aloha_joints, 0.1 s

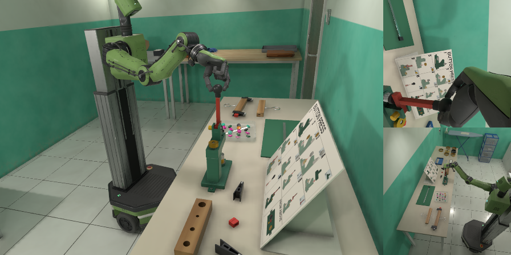R joints 73 21 54 -70 -52, 763 -444 320, 27 -68 -68, 94 34 4, 17, tips 15 25 124, 15 68 125, 7 45 63, -10 43 56. Torso joints 649. Base. Camera 1089 -1273 574, -42 81 -41, 90 44 -6
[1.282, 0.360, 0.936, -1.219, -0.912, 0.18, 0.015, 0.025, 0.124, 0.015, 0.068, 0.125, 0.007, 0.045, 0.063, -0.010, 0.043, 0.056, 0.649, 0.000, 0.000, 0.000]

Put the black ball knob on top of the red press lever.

[1.282, 0.360, 0.935, -1.218, -0.912, 0.18, 0.015, 0.023, 0.124, 0.016, 0.070, 0.125, 0.007, 0.045, 0.063, -0.010, 0.043, 0.056, 0.649, 0.000, 0.000, 0.000]
